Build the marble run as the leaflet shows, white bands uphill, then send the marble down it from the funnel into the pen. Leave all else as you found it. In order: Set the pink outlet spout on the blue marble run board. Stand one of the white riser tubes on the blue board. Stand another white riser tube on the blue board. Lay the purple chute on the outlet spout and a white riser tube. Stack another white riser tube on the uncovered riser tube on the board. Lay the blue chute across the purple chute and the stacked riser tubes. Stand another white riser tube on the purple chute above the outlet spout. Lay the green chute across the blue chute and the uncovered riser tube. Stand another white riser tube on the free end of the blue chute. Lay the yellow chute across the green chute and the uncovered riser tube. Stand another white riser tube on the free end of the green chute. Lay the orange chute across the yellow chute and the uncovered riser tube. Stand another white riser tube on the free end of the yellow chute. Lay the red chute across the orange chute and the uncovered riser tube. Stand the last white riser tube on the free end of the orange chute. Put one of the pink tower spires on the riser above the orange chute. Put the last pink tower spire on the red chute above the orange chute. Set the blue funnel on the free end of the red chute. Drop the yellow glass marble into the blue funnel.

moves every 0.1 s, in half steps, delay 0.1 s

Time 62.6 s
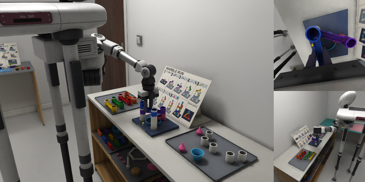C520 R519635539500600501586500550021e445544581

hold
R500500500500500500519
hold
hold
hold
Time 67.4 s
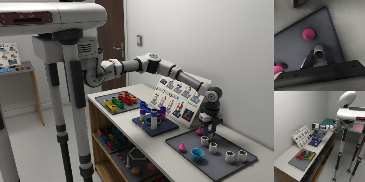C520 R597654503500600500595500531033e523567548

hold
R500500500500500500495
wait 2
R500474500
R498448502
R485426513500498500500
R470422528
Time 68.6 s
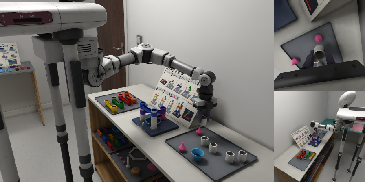C520 R587635511501600501594499534033e513554558

R422474572500492502500e415476557
R422480572500492502500e415484551
R420482571500492502500
R420482573500494500500
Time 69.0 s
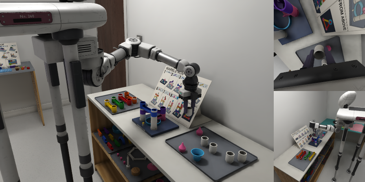C520 R571629526501600500592499539033e495549570

R420484571500494500500
R422486572500492500500
R422490572500492502500
R426494568500494502500
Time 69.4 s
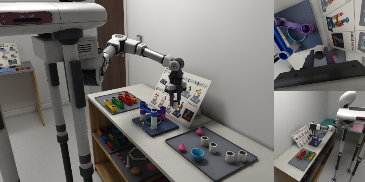C520 R554625541501600500590499544033e474544578

R443500553500496502500
R462506534
R481506517502498500500
hold
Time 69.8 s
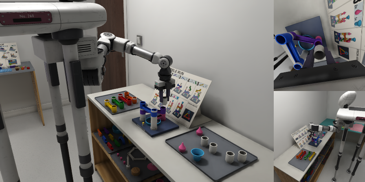C520 R542625552500600500588500547033e460542580

hold
hold
R500514500
R500526500
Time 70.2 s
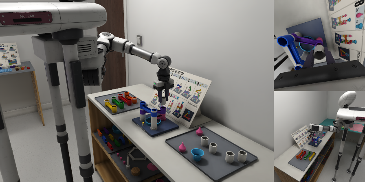C520 R541626553500600501588499547033e459542580

R500530500
R502522500
R500518500
R500516500
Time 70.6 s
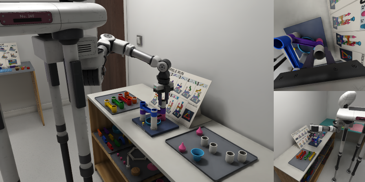C520 R541631553500600501588499547033e460545581

hold
R500504500
hold
hold
R500502500500500502520
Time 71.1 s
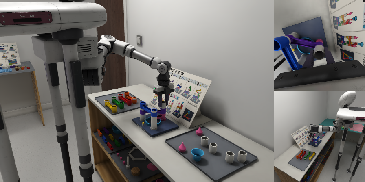C520 R541633553500600501588499547032e460546581

hold
hold
hold
hold
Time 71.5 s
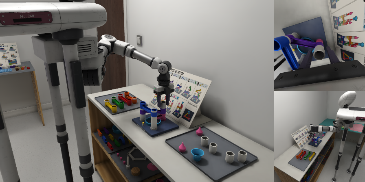C520 R541633553499600501588500547052e461546581

hold
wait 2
R500474500
R498450502
R487442511
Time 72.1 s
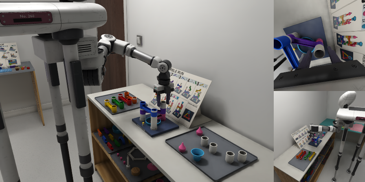C520 R541628553500600501588500547052e460543580

R473452524500500500488e456480497
R451470543
R432486558498498500500
R420502567
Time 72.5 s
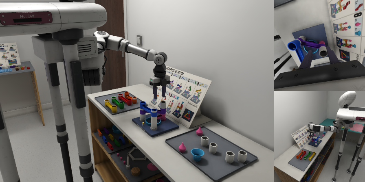C520 R534621559500600501588500548041e451540580

R418512569500498500500
R418522569500498500500
R418526569500498500500
R418528569500496500500
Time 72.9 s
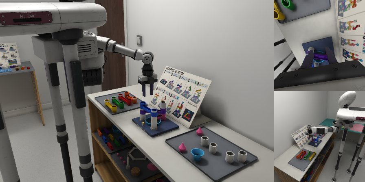C520 R517624573500600500587500549040e432540578

R420528567
R420528567e433522480
R420528569500498500500
R418528569
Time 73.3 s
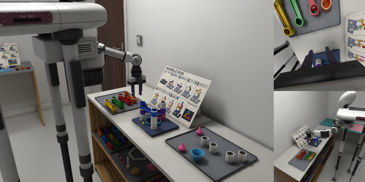C520 R500630587500600500586500550040e417544574

R418528567502498500500
R420530567502498500500
R420530567500496502500
R422532568
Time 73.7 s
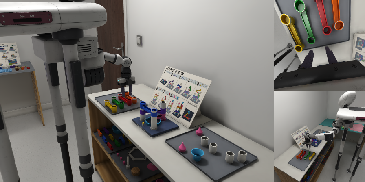C520 R483636601500600500585500552040e405548569

R426534564500498500500
R441534551502498500500
R458528536
R479518517
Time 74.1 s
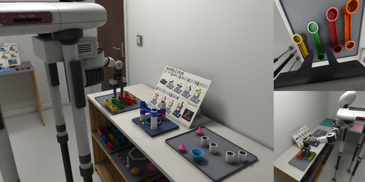C520 R469643613500600500585500553040e399552566

R492506506
hold
hold
R502516500
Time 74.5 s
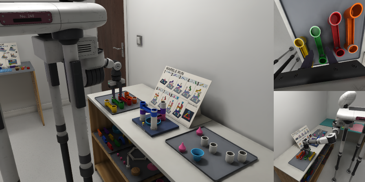C520 R468644614500600501585500553040e398553565

R502534500
R502544500
R500544500
R500540500
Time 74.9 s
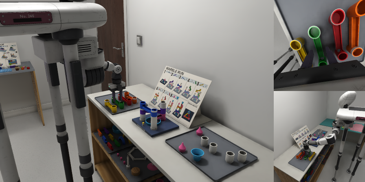C520 R468652614500600500585500553040e400558567

R500536500
R502522500
R500508500
hold
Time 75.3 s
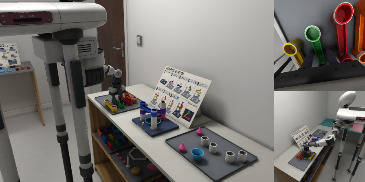C520 R468657614500600500585500553040e400560568

R498500500500500500477
R500500500
hold
hold
hold
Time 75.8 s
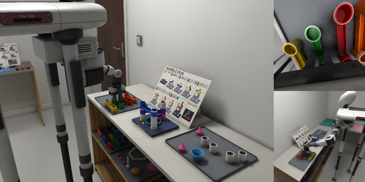C520 R468657614500600500585500553022e400560568

hold
hold
R500500500500500500494
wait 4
R500474500
R502446498e490478491
R506418492500502500500e489460487
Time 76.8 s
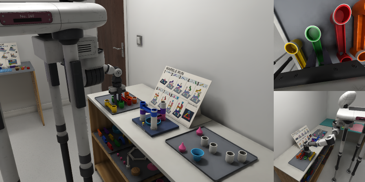C520 R468653615500600501585500553021e400559567

R517406481500508500500
R530404466500518500500
R543414450498526500500
R554430439498530500500
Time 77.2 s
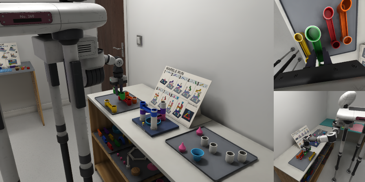C520 R472635609500600501589500546021e398550565

R562444432498532500500
R564456426500532500500
R567462424500532500500
R569470420498532500500
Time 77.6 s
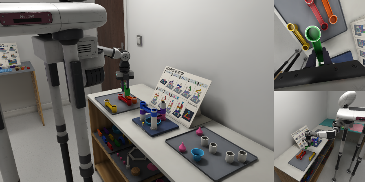C520 R485624595499600501597500525021e402542565

R571474420498532500500
R571478420500530498500
R571480418500530498500
R571480418498532500500e562496528
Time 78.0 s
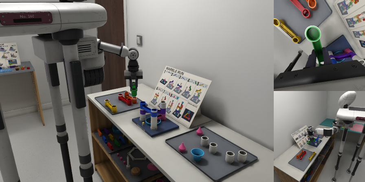C520 R501618576500600501600500500021e414537570

R571480418498532500500e570498528
R573480420500532500500e577496527
R571482420500532500500
R573486418500530500500e587516527
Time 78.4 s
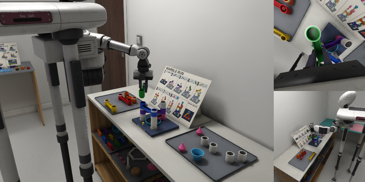C520 R514614562500600501598501480021e425536574

R571492418500530500500e593534527
R569504422500530500500e597532522
R562514430498528500500
R545528449498522500500
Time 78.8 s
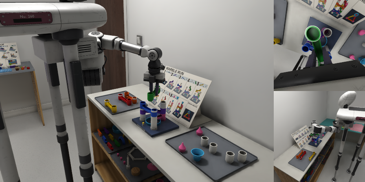C520 R529614545499600501591501459021e444540580

R526534469500514498500
R511524489500508498500
R502508496
hold
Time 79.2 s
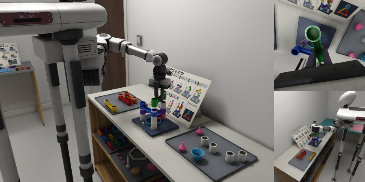C520 R534619540500600500587500450021e455544581

hold
R498514500504500498500
R498526498506500496500
R498524498506500498500
R500514500
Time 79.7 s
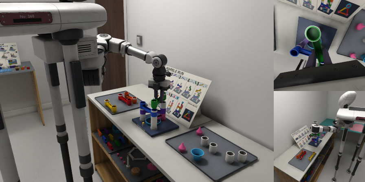C520 R534622539501600503587500450021e455544581

R500508500
R500506500
R500504500
hold
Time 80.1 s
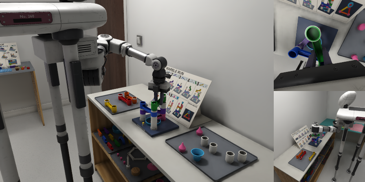C520 R533624539501600504587501451021e456545581

R502504502498500500500
R502506502496500502500
R500508500496500502500
R500508500496500502500
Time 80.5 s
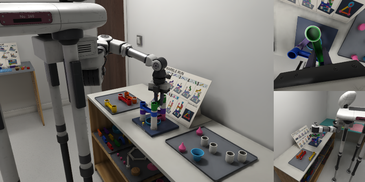C520 R534625539501600503587501451021e456546581

R500506500
hold
hold
R500500500500500500519
hold
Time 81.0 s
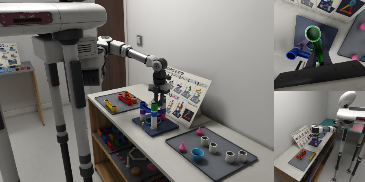C520 R534626539500600501587500451021e456547581

hold
hold
hold
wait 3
R500476500
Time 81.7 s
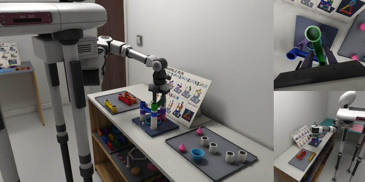C520 R534626539500600501587500451040e456547581

R500454498
R504450494
R513464487
R534482470
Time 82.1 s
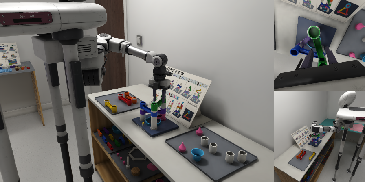C520 R534619539500600501587500451040e455543581

R553498451500498500512
R568510436
R574516430500498500500
R576518428
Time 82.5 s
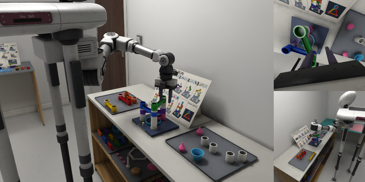C520 R544617530500600501587500451040e469542578

R576520428500498500500
R576522426
R576524428500498498500
R576526428500498498500
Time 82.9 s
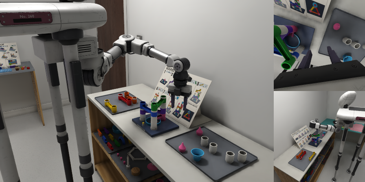C520 R560622515499600501588501452052e491545571

R574530430e585536449
R572536432498498500500e581536443
R570544434e574540442
R564556440500498498500
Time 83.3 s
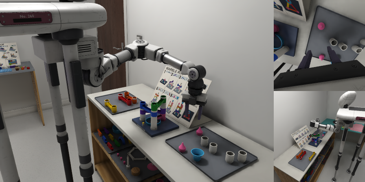C520 R577629499499600500589501454052e514553557

R553566449
R534564468500498498500
R517552485
R506530496
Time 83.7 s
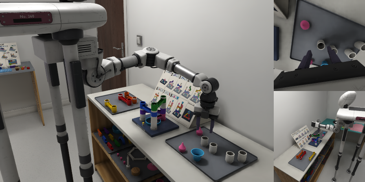C520 R586640490500600500589500455052e522560550

hold
hold
hold
R500520500
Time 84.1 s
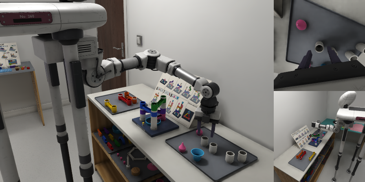C520 R587644490500600500589500455052e522562549

R500542498
R498554498
R498546500
R498528500
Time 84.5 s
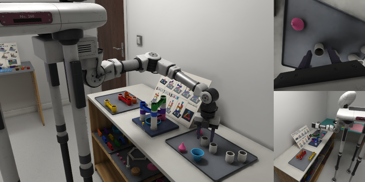C520 R587652489500600500589500455052e523566548

R500510500
hold
R500500502500500500477
hold
R500500500
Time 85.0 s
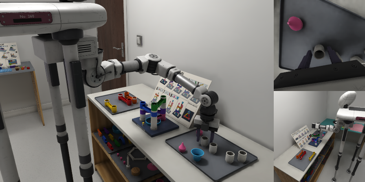C520 R587654489500600500589500455052e523568548

hold
hold
hold
hold
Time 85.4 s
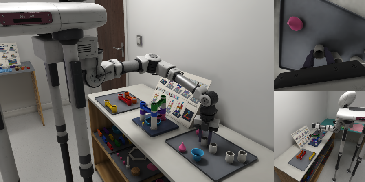C520 R587654489500600500589500455032e523568548

hold
R500472500500500500496
R498442504
R483418515500506500500
R466412528500514500500
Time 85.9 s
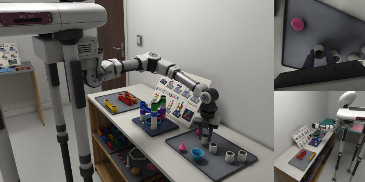C520 R587649490501600500589500455032e523565549

R449414543500522500500
R437422552500526502500
R428434560500528502500
R426442564500530502500
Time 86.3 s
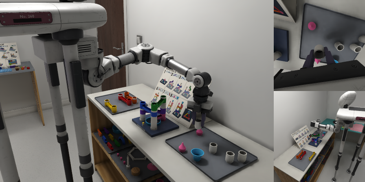C520 R577632498501600500582499443032e512553558

R422448566500530502500
R420452567500530502500
R420456567500530502500
R420456569500530500500e393484546
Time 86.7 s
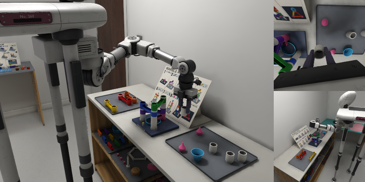C520 R561620511501600500569500427032e494546570

R418456567500530500500
R418456567500530502500
R418458567500530502500
R420460569500530502500
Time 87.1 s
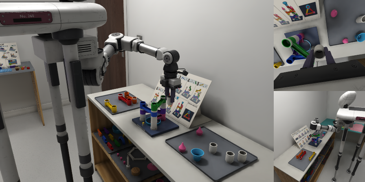C520 R542610526500600500549500413032e465541579

R418464571500530502500
R418470571500530500500
R416484571500530500500
R420502567500530502500e388530493
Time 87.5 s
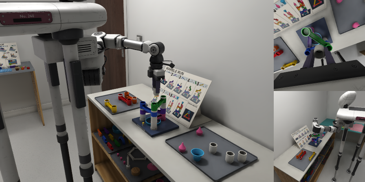C520 R527604539500600500532500405032e446541580

R433532556500528502500e410542493
R450554541500524500500e436546492
R471564524502520500500e464540498
R487556511502514500500
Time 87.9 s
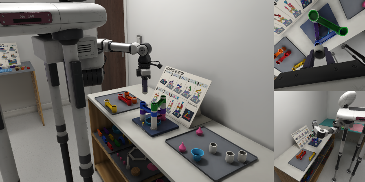C520 R513609551500600500512500401032e426549578

R496536504500508500500
hold
hold
hold
